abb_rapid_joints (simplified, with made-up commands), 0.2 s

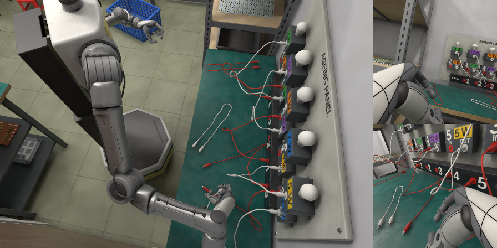R joints -17 51 41 76 103 -93 -25, 302 -656 894, -6 69 -73, 100 7 -2, 11, tips 17 31 122, 18 70 124, 7 47 80, -11 43 71. L joints -31 21 4 140 83 -48 -7, 359 186 940, 17 -84 -52, -90 8 -43, 11, tips 17 -32 122, 18 -70 124, 7 -47 80, -11 -44 71. Torso joints 796. Base. Camera 142 -787 1868, 15 42 -90, 92 -38 -2
T_ROB_R: MoveAbsJ [-17.3,50.6,41.0,76.4,103.2,-92.9,-24.8], v10, fine, tool0;
T_ROB_R: g_MoveTo 10.9;
T_ROB_R: Set_thumb [16.5,31.4,121.9];
T_ROB_R: Set_index [18.0,70.3,123.8];
T_ROB_R: Set_middle [6.6,46.7,80.4];
T_ROB_R: Set_ring [-11.1,43.2,70.9];
T_ROB_L: MoveAbsJ [-30.9,20.7,4.0,139.7,82.9,-48.4,-7.3], v10, fine, tool0;
T_ROB_L: g_MoveTo 10.9;
T_ROB_L: Set_thumb [16.5,-31.6,122.2];
T_ROB_L: Set_index [17.8,-70.2,123.9];
T_ROB_L: Set_middle [7.1,-47.1,79.6];
T_ROB_L: Set_ring [-10.8,-43.9,70.9];
Set_torso [796.2];
Set_base [0.0,0.0,0.0];

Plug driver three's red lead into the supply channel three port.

T_ROB_R: MoveAbsJ [-12.7,52.5,37.0,67.9,102.3,-97.9,-35.2], v200, fine, tool0;
T_ROB_R: g_MoveTo 10.7;
T_ROB_R: Set_thumb [16.1,31.6,121.9];
T_ROB_R: Set_index [17.6,70.7,123.8];
T_ROB_R: Set_middle [6.6,46.8,80.7];
T_ROB_R: Set_ring [-11.1,43.2,71.0];
T_ROB_L: g_MoveTo 11.1;
T_ROB_L: Set_thumb [16.1,-31.8,122.2];
T_ROB_L: Set_index [17.9,-70.5,123.0];
T_ROB_L: Set_middle [7.1,-47.2,79.8];
T_ROB_L: Set_ring [-10.8,-44.0,70.8];
